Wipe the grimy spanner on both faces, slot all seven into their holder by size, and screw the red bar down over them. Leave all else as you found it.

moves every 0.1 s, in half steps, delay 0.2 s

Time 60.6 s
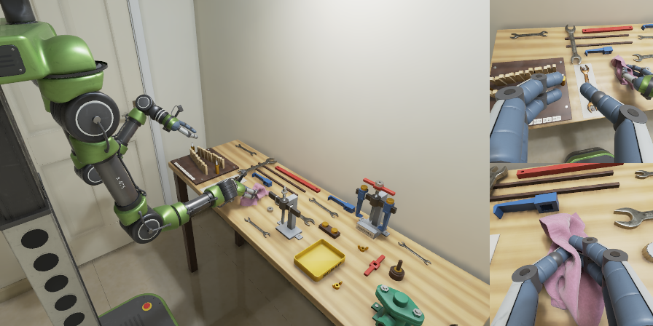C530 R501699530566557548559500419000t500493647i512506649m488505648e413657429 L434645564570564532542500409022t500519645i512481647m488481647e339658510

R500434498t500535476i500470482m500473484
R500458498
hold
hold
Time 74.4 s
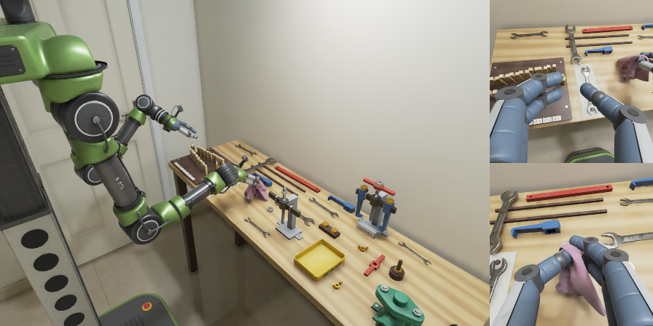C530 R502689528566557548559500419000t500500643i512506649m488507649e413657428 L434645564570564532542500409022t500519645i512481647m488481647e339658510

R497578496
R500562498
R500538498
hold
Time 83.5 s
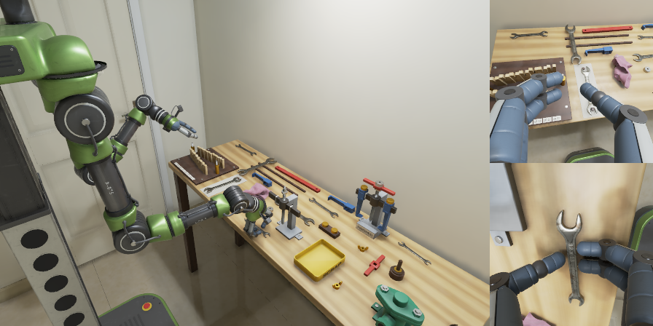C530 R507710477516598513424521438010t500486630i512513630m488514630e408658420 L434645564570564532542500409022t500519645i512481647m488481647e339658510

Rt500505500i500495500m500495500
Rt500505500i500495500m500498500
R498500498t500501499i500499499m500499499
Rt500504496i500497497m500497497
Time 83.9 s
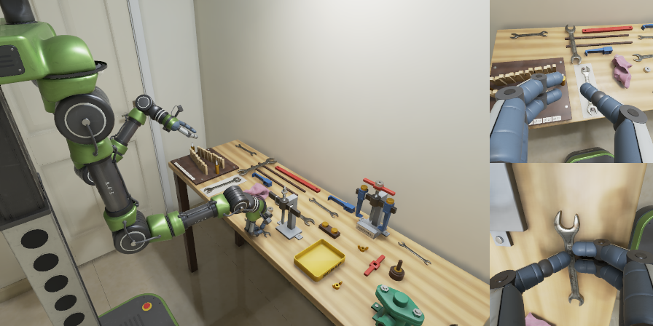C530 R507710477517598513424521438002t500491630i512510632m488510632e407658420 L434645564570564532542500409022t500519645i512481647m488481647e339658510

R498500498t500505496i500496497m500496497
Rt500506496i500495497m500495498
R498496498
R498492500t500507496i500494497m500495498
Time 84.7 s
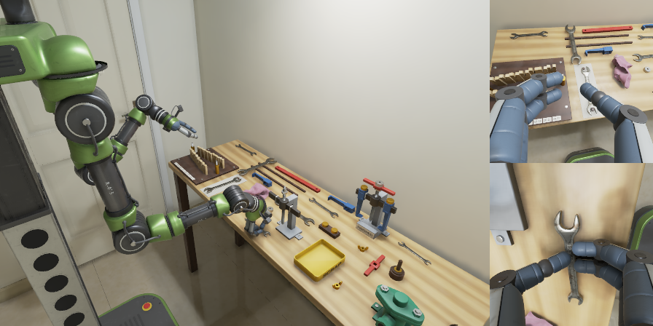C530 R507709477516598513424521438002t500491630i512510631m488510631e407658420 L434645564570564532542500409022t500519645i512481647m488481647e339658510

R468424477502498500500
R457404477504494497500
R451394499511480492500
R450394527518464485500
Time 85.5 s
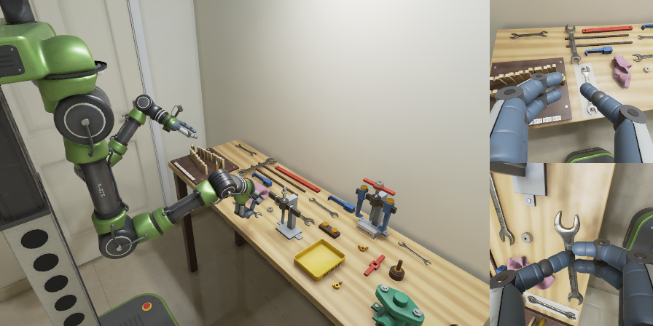C530 R496681482522593529445537425002t500491630i512510631m488510631e398658416 L434645564570564532542500409022t500519645i512481647m488481647e339658510

R476446592530440472500
R476446592530440474500
R478446591530440474500
R480446591530440474500
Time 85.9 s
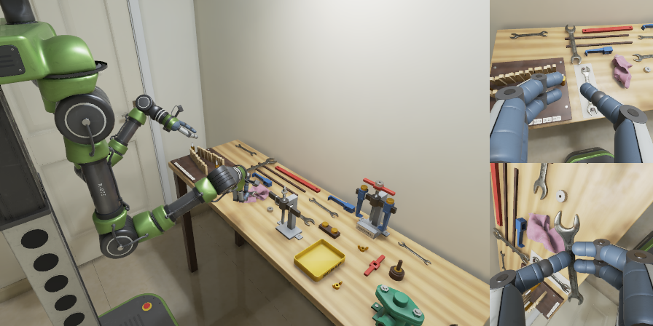C530 R492672498522583551481556419002t500491630i512510631m488510631e401658417 L434645564570564532542500409022t500519645i512481647m488481647e339658510

R480448591532440472500
R478448591532438472500 L502498498498500500500
R478446591530438472500 L517494491487506498500
R478446591530440472500 L537486479475512496500
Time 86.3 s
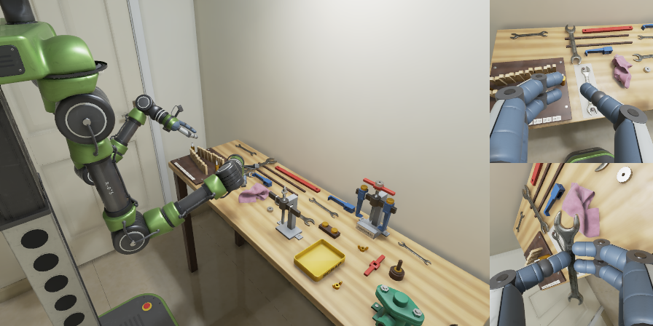C530 R488663514513569571518569430002t500491630i512510631m488510631e411657422 L435645564570564532542500409022t500519645i512481647m488481647e339658510

R480446593530440474500 L561476467456522494500
R480448593530440474500 L582468457442530492500
R481448589528442475500 L593464453433536490500
R480450585526446475500 L595464453433536490500
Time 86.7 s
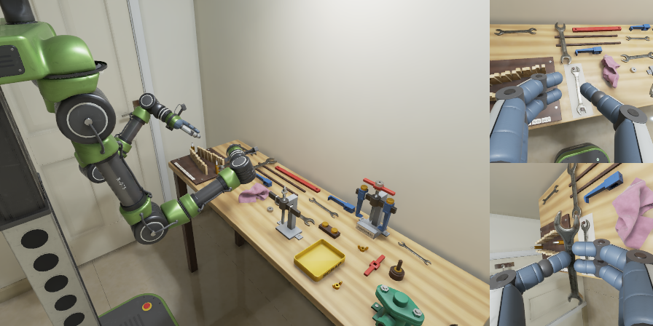C530 R485654531495555583551573454002t500491630i512510631m488510631e425654432 L444642559574567511532479408022t500520645i512481647m488481647e347656518

R484458570521454480500 L580468457443532490500
R485466553518464485500 L561474465456524492500
R489478530510478490500 L535482478473514495500
L516490489
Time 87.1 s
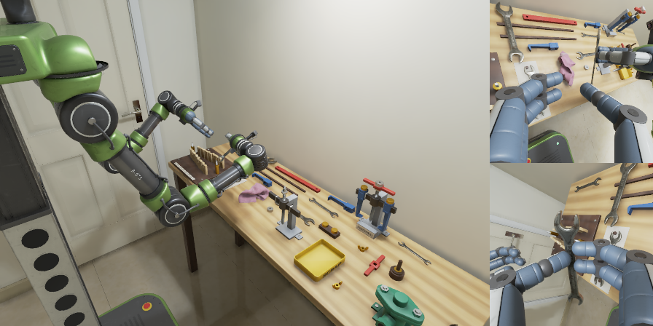C530 R482646544477546586569570481002t500491630i512510631m488510631e437647443 L458637551575560473513447416022t500520645i512481647m488481647e358653527

hold
hold
hold
hold
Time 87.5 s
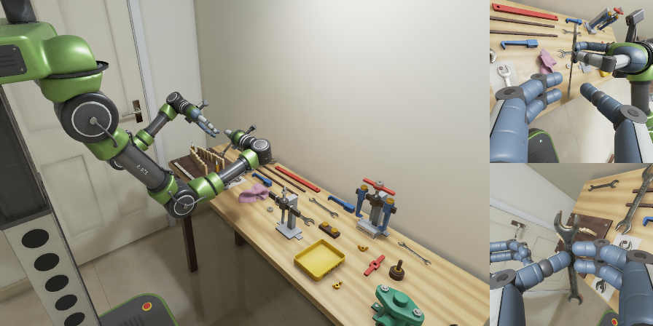C530 R481645545474544586572568486002t500491630i512510631m488510631e439646445 L461636549575558468510442419022t500520645i512481647m488481647e360652529

hold
R500498498
L498500498
hold
hold
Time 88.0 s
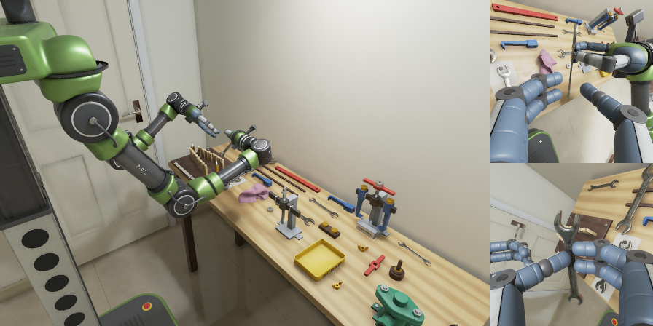C530 R481645545474544586572568486002t500491630i512510631m488510631e439646445 L461636549575558468510442419022t500520645i512481647m488481647e360652529

L509510494
L520520488
L537532479
L546538474502500498500
Rt500508495 L548540473
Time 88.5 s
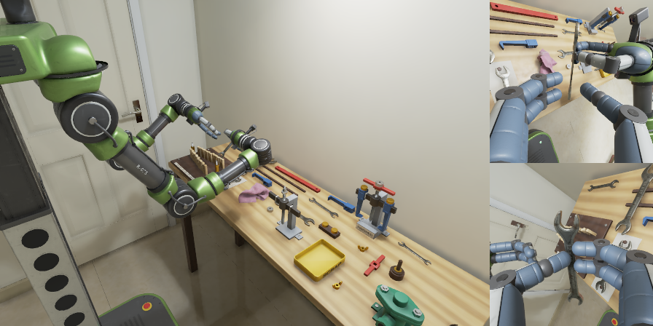C530 R481645546474544586572568486002t500491630i512510631m488510631e439646445 L465640548575558468510442419022t500520645i512481647m488481647e360652528

L544536476
L539530481
L532524486
L521516490
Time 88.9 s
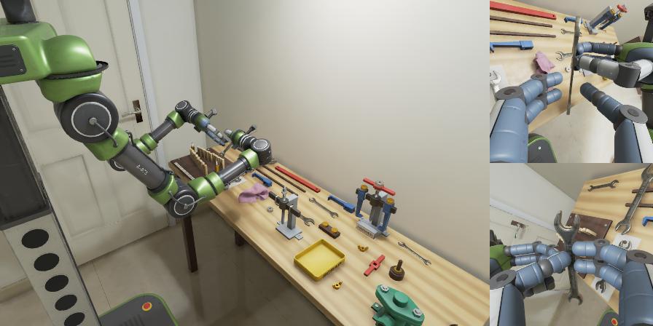C530 R481645545474544586572568486002t500491630i512510631m488510631e439646445 L472646544575557468510442419022t500520645i512481647m488481647e363651527

hold
hold
hold
hold
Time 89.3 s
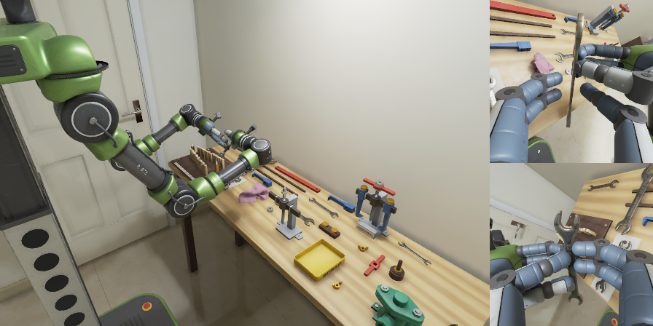C530 R481645545474544586571568486002t500491630i512510631m488510631e439646445 L475648543576557468510443419022t500520645i512481647m488481647e364651526

hold
hold
L498498498
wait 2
Lt500496500i500505500m500505500
hold
Lt500495500i500505500m500505500
Lt500495500i500505500m500505500
Lt500496500i500505500m500505500
Lt500495500i500505500m500505500
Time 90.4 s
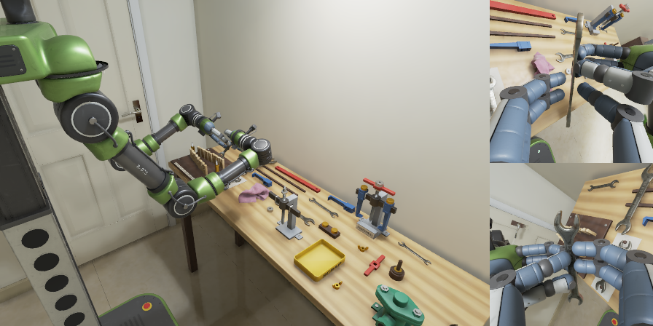C530 R481645545474544586571568486002t500491630i512510631m488510631e439646445 L475648543576557468510443419011t500514645i512486647m488486647e364651526

Lt500495500i500506500m500505500
Lt500495500i500506500m500505500
Lt500499500i500503500m500503500
Lt500489494i500509495m500509495
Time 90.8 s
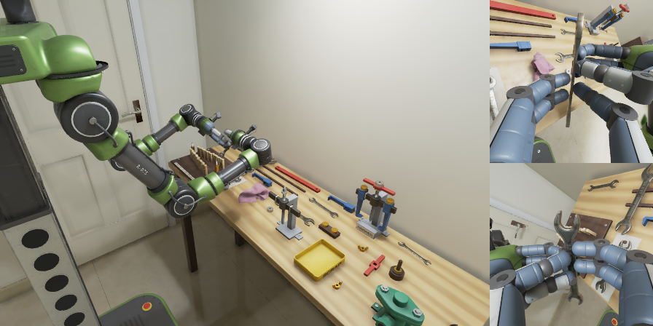C530 R481645546474544586572568486002t500491630i512510631m488510631e439646445 L475648543576557468510443419001t500510646i512492647m488491647e364651526

Lt500477486i500518490m500518490
Lt500470479i500524485m500524486
Lt500471481m500523487
L498498498m500524487
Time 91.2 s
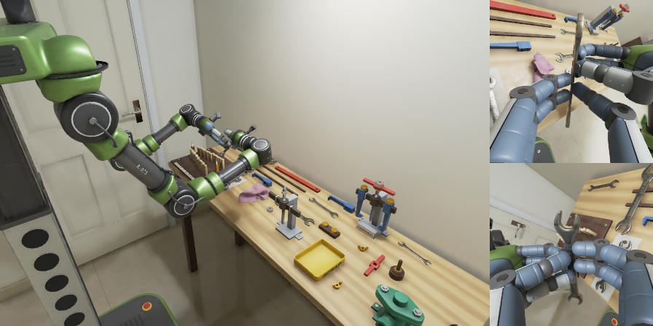C530 R481645546474544586571569486002t500491630i512509631m488509631e439646445 L475648543576557468510443419000t500508644i512493646m488493646e364651526

hold
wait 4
Rt500509494i500495499
hold
hold
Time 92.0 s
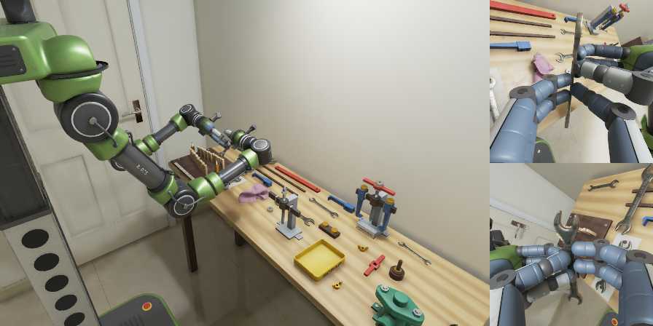C530 R481645546474544586571568486002t500491630i512509631m488509631e439646445 L475648543576557468510443419000t500507644i512493646m488493646e364651526

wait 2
Rt500505497i500498499m500498499 L498498498
Rt500500499i500499500m500499500 L497498496
Rt500498500i500502500m500502500
Rt500497500i500503500m500503500
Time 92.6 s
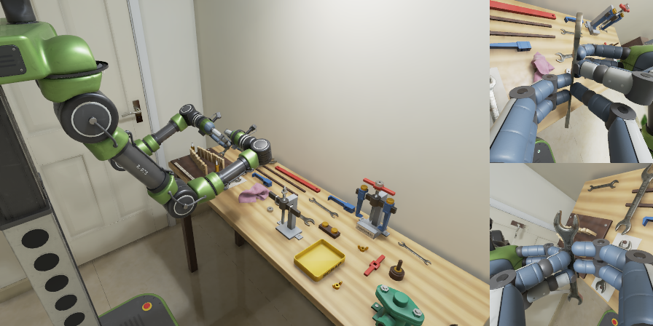C530 R481645545474544586571568486002t500490630i512509631m488509631e439646445 L475648543576557468510443419000t500507644i512493646m488493646e364651526

Rt500495500i500505500m500505500
R499496496t500490500i500509500m500509500 Lt500473483i500524486m500524486
R500490486t500492500
R502482475
